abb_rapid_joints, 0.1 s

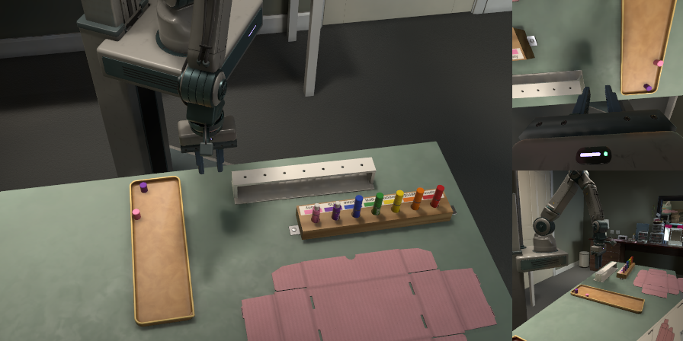R joints 35 30 -28 128 31 28 -27, 263 -333 122, 1 0 -100, -86 -50 -1, 28. Torso joints 556. Base. Camera 659 -1085 1091, -24 61 -76, 93 37 0
MoveAbsJ [34.9,30.2,-27.9,127.7,30.6,28.4,-27.2], vmax, fine, tool0;
g_MoveTo 27.7;
Set_torso [556.0];
Set_base [0.0,0.0,0.0];

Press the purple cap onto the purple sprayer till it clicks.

MoveAbsJ [42.0,29.1,-28.8,130.4,31.4,27.2,-36.4], vmax, fine, tool0;
